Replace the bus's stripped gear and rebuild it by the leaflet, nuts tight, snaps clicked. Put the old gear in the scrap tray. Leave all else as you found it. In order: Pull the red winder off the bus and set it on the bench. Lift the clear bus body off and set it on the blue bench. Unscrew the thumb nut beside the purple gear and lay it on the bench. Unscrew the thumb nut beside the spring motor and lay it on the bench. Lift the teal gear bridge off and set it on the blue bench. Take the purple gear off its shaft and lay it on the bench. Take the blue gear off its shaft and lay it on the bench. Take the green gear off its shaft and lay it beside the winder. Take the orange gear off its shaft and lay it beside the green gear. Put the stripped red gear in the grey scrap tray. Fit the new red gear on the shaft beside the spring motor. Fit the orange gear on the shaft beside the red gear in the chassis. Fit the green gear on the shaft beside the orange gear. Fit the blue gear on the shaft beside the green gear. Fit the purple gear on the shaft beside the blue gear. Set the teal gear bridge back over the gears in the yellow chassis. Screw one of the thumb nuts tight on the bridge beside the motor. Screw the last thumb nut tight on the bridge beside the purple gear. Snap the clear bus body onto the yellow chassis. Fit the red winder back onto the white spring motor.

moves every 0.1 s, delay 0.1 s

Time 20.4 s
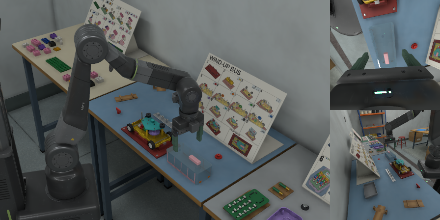C534 R516762586501600500584500554099e437659580

R473489541500538500500
R470497547501543500460
R469499549501546500470
R470500546501544500500
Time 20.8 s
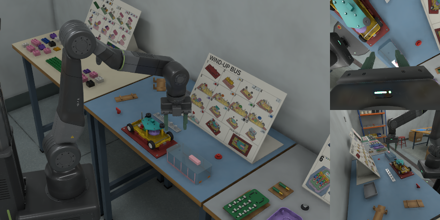C534 R504758604501600500600499499059e426656582

R473501541501539500500
R479506533501531501500
R485513524501523501500
R492521512500513500500
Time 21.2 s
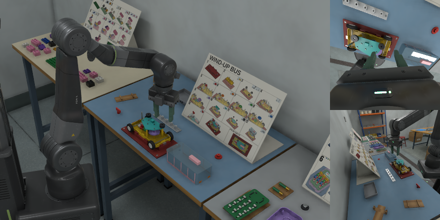C534 R494760620500600500586500449042e421655585

R497525504
R499521500
R500514500
R500507499501500500500
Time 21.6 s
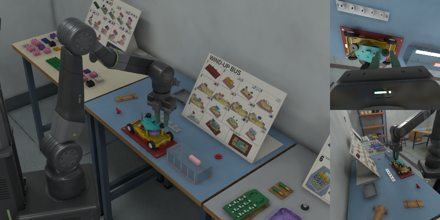C534 R493769622500600499582499443029e424657589

R500503499501500500471
hold
hold
hold
